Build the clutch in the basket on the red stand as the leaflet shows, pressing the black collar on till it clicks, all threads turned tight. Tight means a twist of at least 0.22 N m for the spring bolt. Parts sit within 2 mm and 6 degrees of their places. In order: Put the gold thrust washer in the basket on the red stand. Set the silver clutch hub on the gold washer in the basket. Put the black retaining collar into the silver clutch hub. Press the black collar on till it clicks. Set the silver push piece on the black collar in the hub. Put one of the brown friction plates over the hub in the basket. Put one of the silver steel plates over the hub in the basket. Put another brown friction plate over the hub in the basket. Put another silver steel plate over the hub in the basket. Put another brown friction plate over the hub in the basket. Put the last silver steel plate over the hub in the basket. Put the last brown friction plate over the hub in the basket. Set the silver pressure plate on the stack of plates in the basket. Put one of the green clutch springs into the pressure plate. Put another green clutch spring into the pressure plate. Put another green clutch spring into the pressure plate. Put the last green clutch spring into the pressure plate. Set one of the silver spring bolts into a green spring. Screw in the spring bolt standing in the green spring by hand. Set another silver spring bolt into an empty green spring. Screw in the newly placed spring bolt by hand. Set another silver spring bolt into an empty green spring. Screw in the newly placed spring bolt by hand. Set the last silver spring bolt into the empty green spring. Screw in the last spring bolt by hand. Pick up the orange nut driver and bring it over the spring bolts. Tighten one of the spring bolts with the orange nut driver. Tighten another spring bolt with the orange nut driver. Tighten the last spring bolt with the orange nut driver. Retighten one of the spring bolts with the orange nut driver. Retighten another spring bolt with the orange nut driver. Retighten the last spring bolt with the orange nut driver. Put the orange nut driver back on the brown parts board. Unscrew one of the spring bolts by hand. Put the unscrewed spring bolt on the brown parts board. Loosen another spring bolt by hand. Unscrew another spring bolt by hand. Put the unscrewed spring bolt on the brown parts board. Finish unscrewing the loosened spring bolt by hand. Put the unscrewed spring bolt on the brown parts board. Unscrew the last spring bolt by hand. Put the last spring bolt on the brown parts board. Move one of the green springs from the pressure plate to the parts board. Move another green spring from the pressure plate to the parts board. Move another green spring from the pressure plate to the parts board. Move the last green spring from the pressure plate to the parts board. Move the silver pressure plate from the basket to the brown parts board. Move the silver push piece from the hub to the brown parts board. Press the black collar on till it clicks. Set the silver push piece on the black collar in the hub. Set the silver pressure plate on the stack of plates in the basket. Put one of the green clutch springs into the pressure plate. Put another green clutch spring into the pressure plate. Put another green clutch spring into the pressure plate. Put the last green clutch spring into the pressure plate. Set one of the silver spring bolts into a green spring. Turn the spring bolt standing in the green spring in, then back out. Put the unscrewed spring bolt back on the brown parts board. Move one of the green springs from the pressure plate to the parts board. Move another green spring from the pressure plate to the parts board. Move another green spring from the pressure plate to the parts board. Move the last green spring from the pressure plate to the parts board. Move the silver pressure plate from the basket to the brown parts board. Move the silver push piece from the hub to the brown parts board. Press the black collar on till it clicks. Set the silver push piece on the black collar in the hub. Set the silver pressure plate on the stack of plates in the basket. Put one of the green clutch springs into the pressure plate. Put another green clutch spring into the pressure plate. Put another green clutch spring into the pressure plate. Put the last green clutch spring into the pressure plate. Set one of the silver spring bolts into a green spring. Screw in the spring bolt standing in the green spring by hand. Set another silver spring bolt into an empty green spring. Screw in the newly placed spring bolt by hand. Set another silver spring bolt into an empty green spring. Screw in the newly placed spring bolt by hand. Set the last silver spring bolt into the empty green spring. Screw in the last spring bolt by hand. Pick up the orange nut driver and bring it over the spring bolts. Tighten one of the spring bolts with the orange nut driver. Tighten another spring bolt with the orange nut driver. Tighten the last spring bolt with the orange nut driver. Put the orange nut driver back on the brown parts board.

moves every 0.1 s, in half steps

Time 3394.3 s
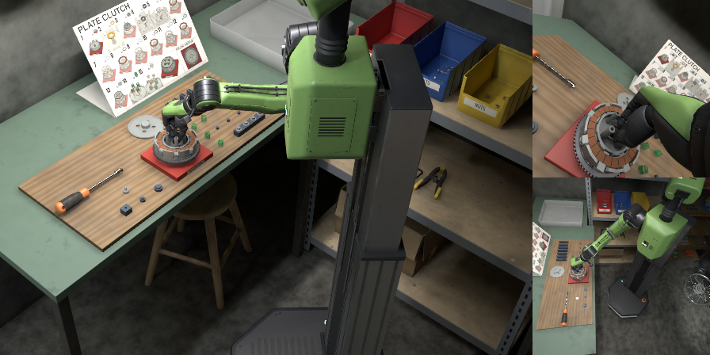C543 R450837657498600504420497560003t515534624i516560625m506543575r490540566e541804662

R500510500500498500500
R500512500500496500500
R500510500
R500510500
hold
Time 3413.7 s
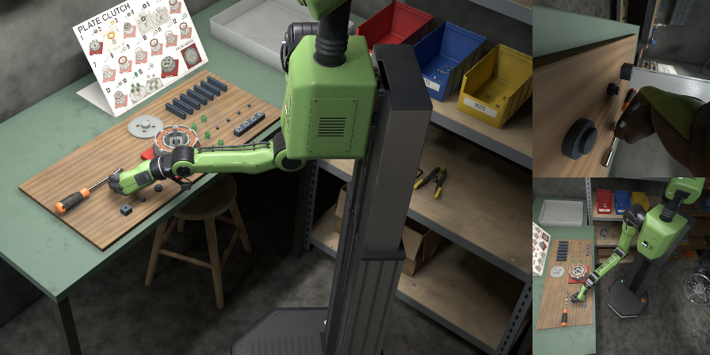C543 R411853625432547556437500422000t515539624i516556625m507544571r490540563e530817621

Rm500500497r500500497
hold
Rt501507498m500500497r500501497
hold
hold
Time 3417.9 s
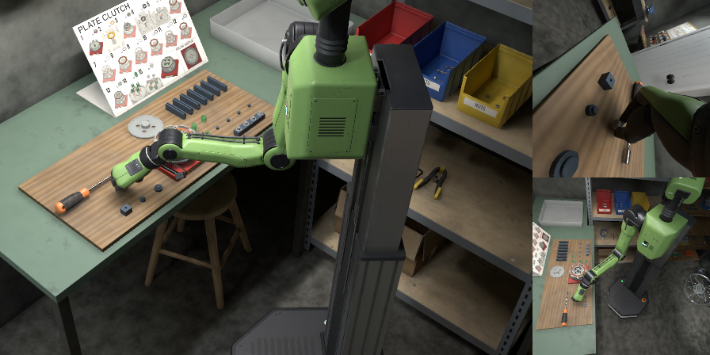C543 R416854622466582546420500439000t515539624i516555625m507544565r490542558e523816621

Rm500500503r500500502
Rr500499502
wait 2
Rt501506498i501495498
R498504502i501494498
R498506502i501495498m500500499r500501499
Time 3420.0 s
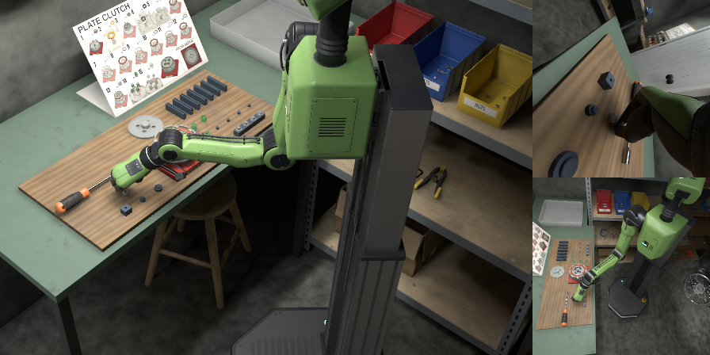C543 R415854622465582546420499439000t515542623i517553625m507544564r490542557e523816621

hold
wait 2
Rt500501500i500499500m499500501r500500501
Rt500499501i500500501m499499510r500498509
Rt500501501i500499501
R500502500t500499500m500500507
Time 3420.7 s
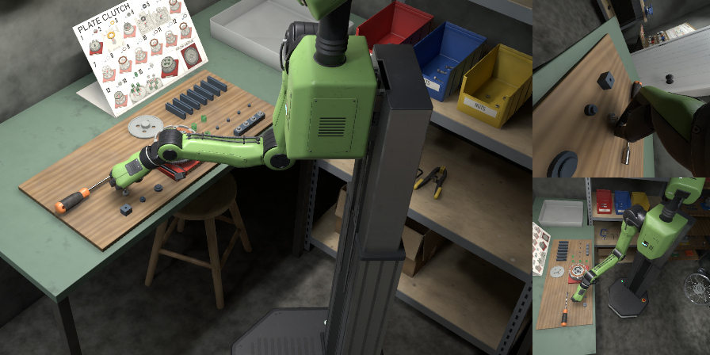C543 R415854622465582546420499439000t515540625i517553626m506543572r490540564e523816621

Rt501506498i501495498m500501501r500500501
Rt501509497i501492497m500500497r500500497
R500500500
R502494502t500505499i500496499m500500497r500500497
R502486504500502498500t500504499i501496499m500500497r500500497
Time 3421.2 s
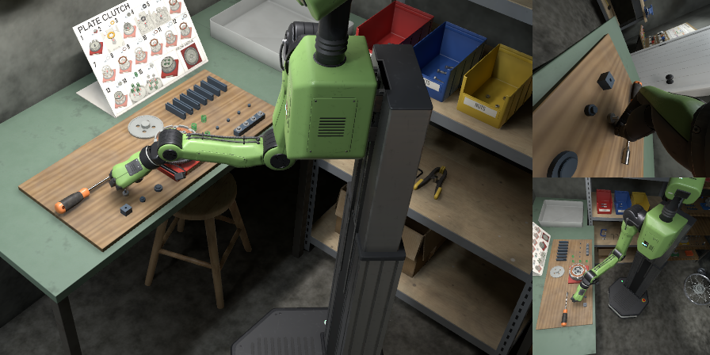C543 R415854623465582546420500439000t515542624i516553626m506543571r490540563e523816621

R502478504r500501498
R502472500m500500498
R502476498
R502480498i500496498
R500488500t500500499i500500499m500500501r500500501
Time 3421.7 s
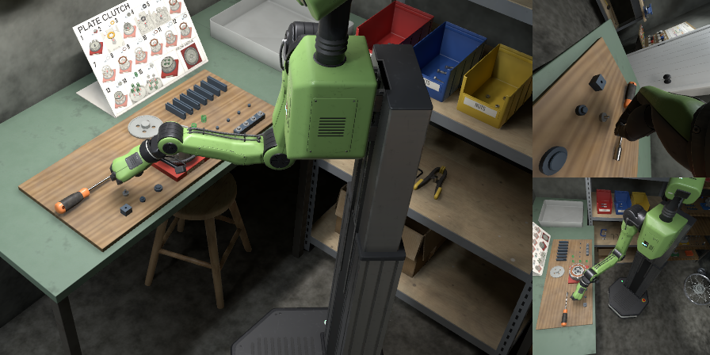C543 R416848623466582546420500440000t515542624i517553626m506543568r490541561e522816621

Rt500492500i499507500m500500504r500499503
Rt500487500i499511500m500500502r500499505
Rm500500502
Rm500500502
Rt500498500i499503500
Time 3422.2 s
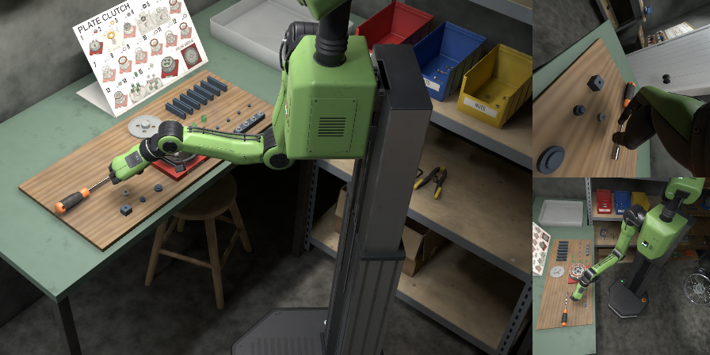C543 R416847623466582546420500440009t515529624i516564625m506543572r490540566e522816621

Rm500500502
Rm500500502
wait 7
R502500498502498504500t500503500i500499500
R504502496504494506500t501507499i501494499m500500497r500500498
R506504492509490512500t500502500i500499500m500500499r499500500
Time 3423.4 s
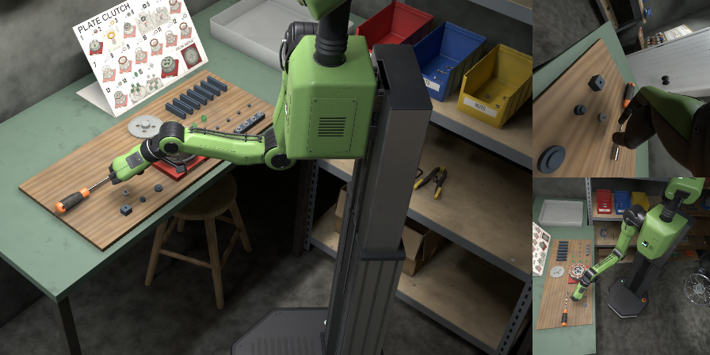C543 R416848623463581546421499439007t515532624i515564625m506543574r490540566e524816621

R507506490513486515500t500498500m500500501r500500501
R509506489515484517500m500500502r500500501
R509506487517484517500
R509504485517484517500
R511506485517486517500
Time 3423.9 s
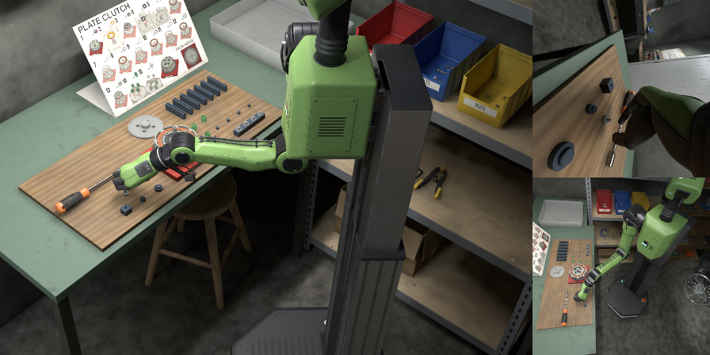C543 R418848620446568550430497429009t515530624i515564625m506543574r490540566e531817618

R511506485517488517500
R511504485517488517500
R511504485519488517500
R511506485517490515500
R505512490511494511500
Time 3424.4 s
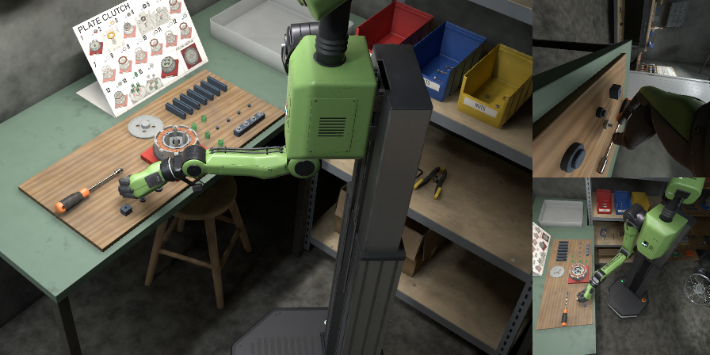C543 R420849616432550553438500421009t515530624i515564625m506543574r490540566e539817615

R500516496506498506500
R496520502
R496518502
R498510502
hold
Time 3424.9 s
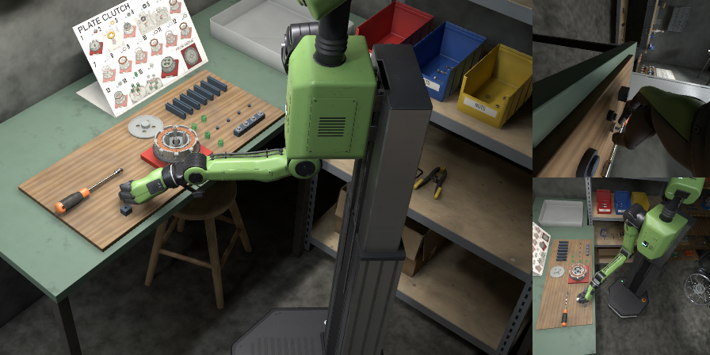C543 R420853616430547554439500421009t515530624i515564625m506543574r490540566e539817614

hold
hold
hold
R496502500500500502500
Rt500504500i500497500
Rt500505500
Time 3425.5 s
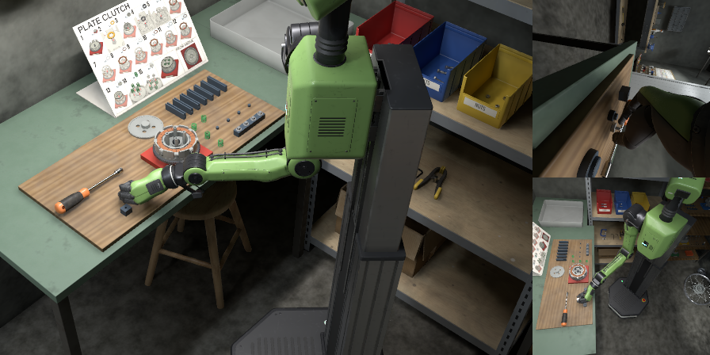C543 R419853616430547554439500421006t515532624i515563625m506543574r490540566e538817615

Ri500496500
Rt500504500i501496500
Rt500504500i501496500
Ri501496500
Rt500504500i500496500
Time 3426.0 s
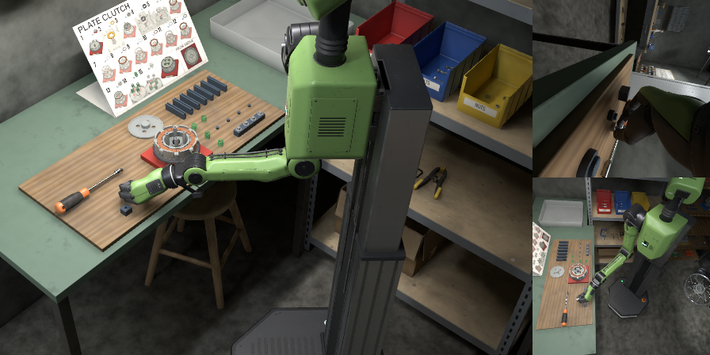C543 R419853616430546554439500421000t515537624i516557626m506543574r490540566e538817615

Rt500504500i500496500
Rt500501500i500495500
Rt500502499i500496499
Rt501506498i501493497m500500497r500500498
Rr500500497
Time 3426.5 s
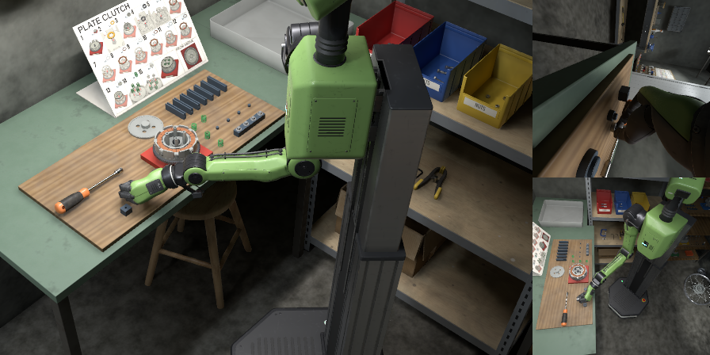C543 R419853616430546554439500421000t515538624i516555626m506543573r490540565e538817615

Rt501507498i501495498m500500497r500500497
Ri501495499m500500497r500500497
Rm500500497r500501498
Rr500501498
R498500500
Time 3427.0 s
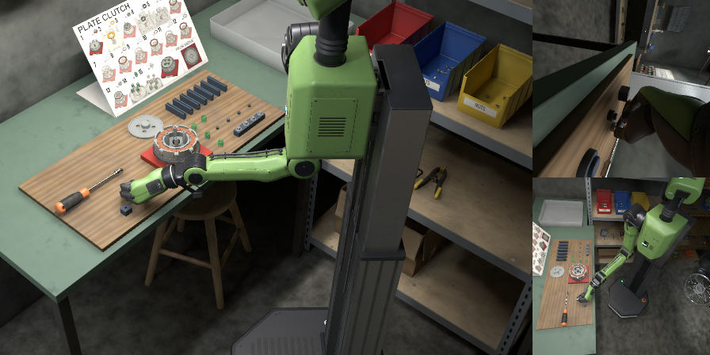C543 R419853616430546554439500421000t515539624i516555626m506544569r490541561e538817615

hold
hold
hold
R500492500
R500486500498500498500
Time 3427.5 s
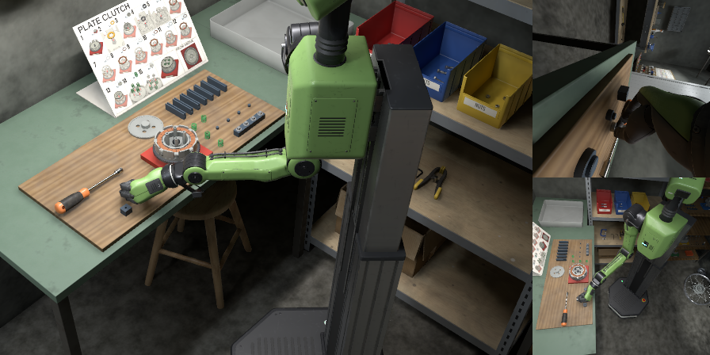C543 R419852616430547554439500421000t515539624i516555626m506543569r490541561e538817615

R500486500494502494500
R500492502489504491500
R500492502487506489500
R500494502485508489500
R500496500485508487500
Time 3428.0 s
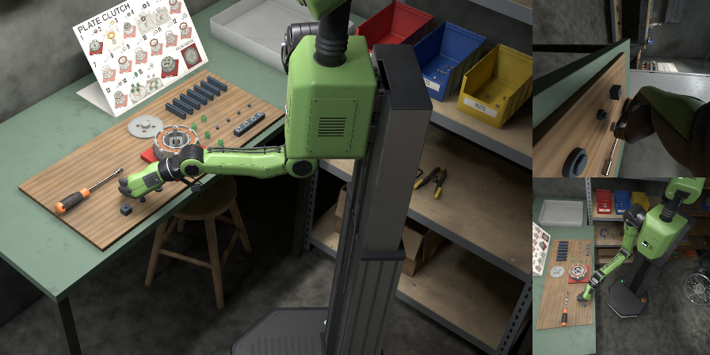C543 R419850617437558552435497424000t515539624i516555626m506543569r490541561e537817615

R500498500485508487500
R500496502485508487500
R500496502485510487500
R500496502487510485500
R500498502487510485500
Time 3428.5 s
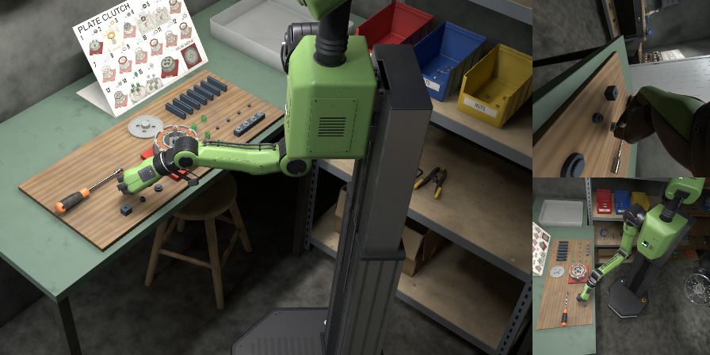C543 R420850617449572548429497430000t515539624i516555626m506543569r490541561e533817616

R500498502487510485500
R500500502489510487500
R500500502489510487500
R498500500489510487500
R498498500491508488500
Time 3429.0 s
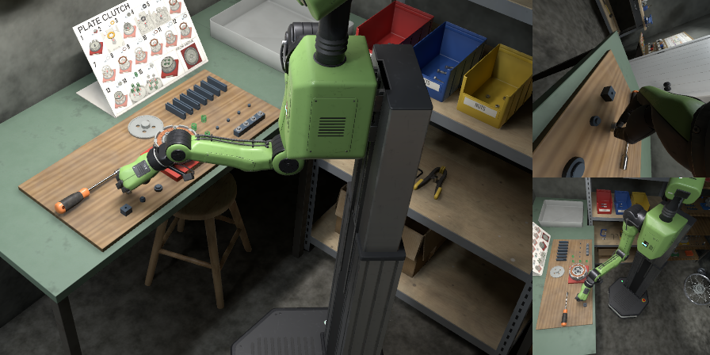C543 R420851617463582544423499437000t515539624i516555626m506543569r490541561e528817617

R500500500493506490500
R500498500496504494500
hold
R500504500
R500508502
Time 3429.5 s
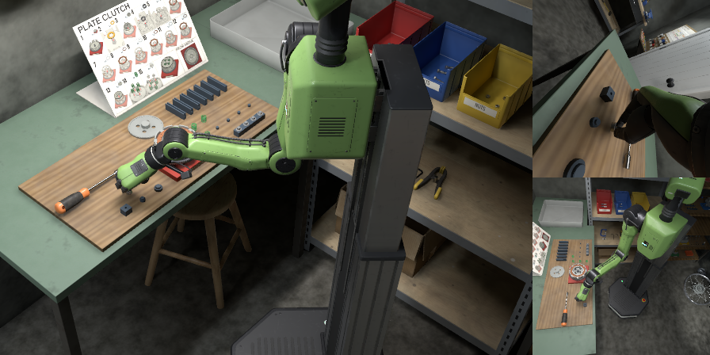C543 R420851617466584543421500438000t515539624i516555626m506543569r490541561e526816617

R498508504
R496506506500502500500
R494504506
R492506508500502500500
R492506508
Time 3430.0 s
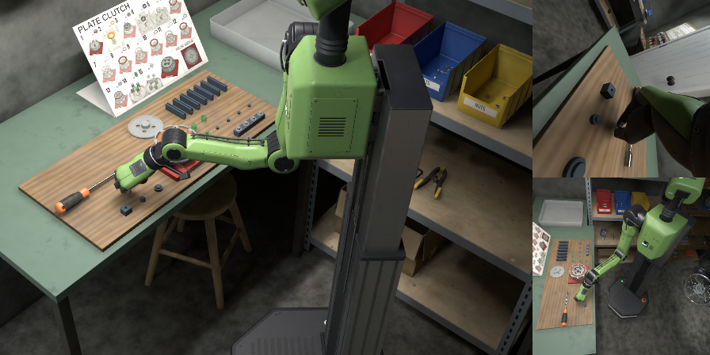C543 R419852619467584543420500440000t515539624i516555626m506543569r490541561e525816618

R494508508500502500500
R494508508
R494506506500502500500t502505499i501494498
Rt500503500
R498500500
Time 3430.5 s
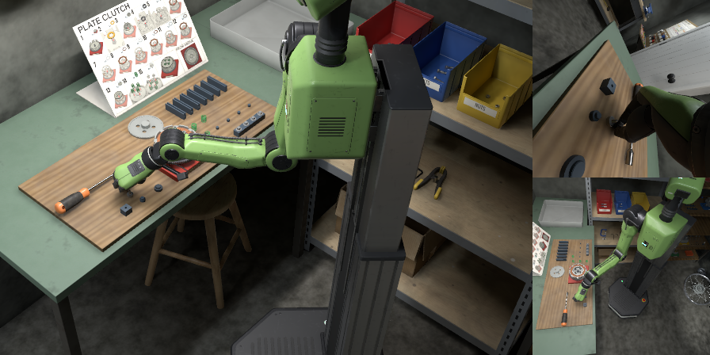C543 R418854620468584544420500441000t515541624i517553625m506543569r490541561e524816620

Rt500503499
Rt500504499i500496499m500500499
Rt501505498i501495498
Ri501494498r500500499
Rt501504499i501496499
Ri500496499
hold
R498494502r500500501
R498486504
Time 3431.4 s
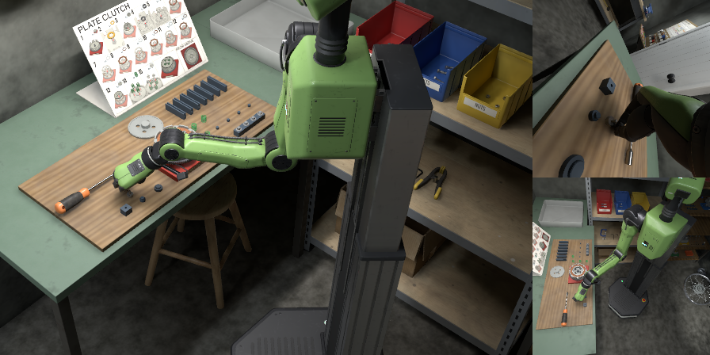C543 R418853621468584544420500441000t515541624i516553626m506543568r490541560e524816620

R498478502t501503499
R502476498
R502478498
R504482498i501496499
R502490498t500500499i500500499m500500502r500500501
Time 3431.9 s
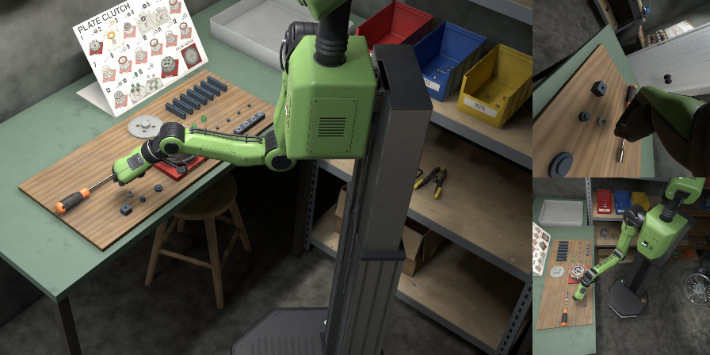C543 R418848620468584544420500441000t515541624i517553626m506543568r490541561e523816620

Rt500493500i499507500m500500504r500499504
Rt500489500i499511500m500500506r500499505
hold
Ri499506500r500500502
hold
